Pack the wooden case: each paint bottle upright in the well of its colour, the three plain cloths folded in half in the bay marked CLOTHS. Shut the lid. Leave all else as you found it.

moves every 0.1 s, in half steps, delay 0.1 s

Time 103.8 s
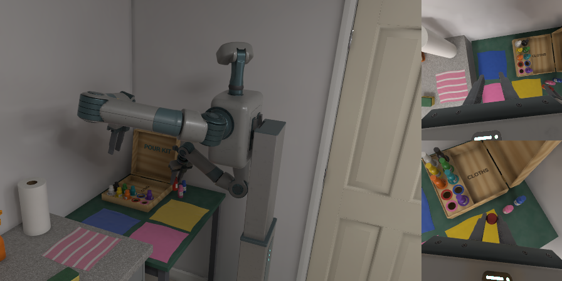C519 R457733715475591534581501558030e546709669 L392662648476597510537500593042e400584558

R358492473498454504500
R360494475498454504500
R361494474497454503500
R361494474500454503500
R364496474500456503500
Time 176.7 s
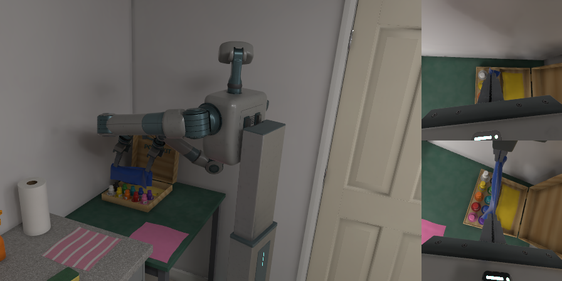C519 R423716719467592521525487596002e517697714 L375716730468592522524486596002e393624636

B502498465
B501499478
hold
hold
B500500500
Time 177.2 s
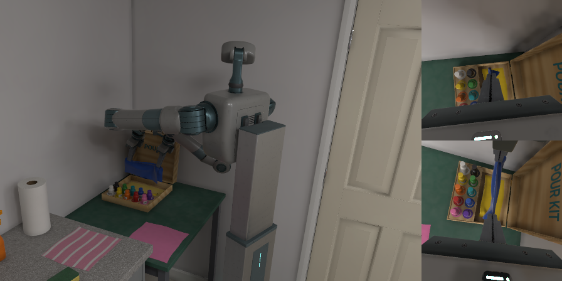C519 R434716733469592525536487592002e527697717 L388716750470592525535486593002e394623654

hold
hold
hold
hold
hold
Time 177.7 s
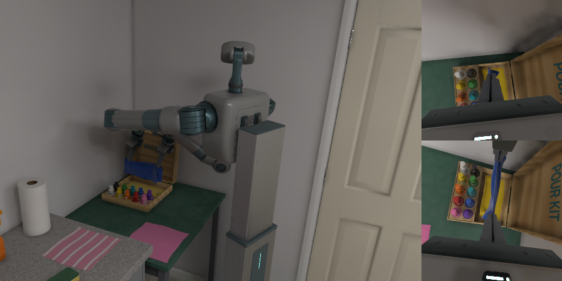C519 R433716733470592525536486592002e527697717 L388716750471592525535486592002e394624654

hold
hold
hold
hold
hold
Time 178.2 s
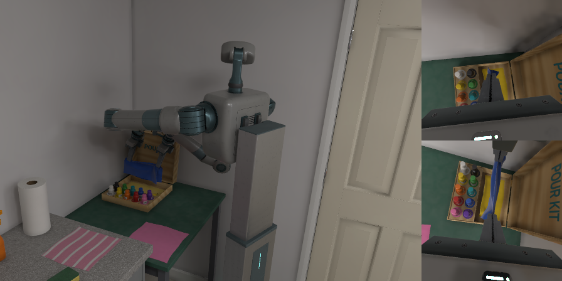C519 R433716733470592525536486592002e527697717 L388716749471592525535486592002e394624654

hold
hold
hold
hold
hold
